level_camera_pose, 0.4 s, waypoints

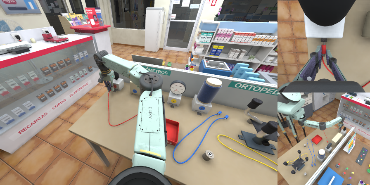R -210 464 595, 3 100 7, 94 0 -35, 12. Base. Camera 518, 0 64 76, 100 0 0
R447616399503600507594500465012 B500500500

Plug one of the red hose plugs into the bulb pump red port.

R446617400502600507594500465000
